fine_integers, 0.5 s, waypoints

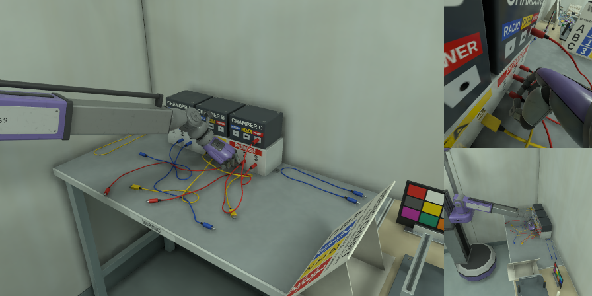R 891 -79 785, 38 17 -91, 22 -97 -9, 0, tips 18 37 104, 19 59 104, 7 33 73, -8 29 66, -17 30 59. Base. Camera 95 -850 1423, 62 63 -46, 70 -71 -2
89103,-7897,78528,-29326,-3079,-6033,0,1840,3650,10371,1904,5893,10421,703,3266,7282,-826,2904,6631,-1731,3038,5882,0,0,0

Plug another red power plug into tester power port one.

89572,-7676,78453,-29328,-2641,-6166,0,1850,3963,10182,1966,5524,10236,702,3273,7304,-877,2904,6525,-1626,3057,5985,-18,20,0
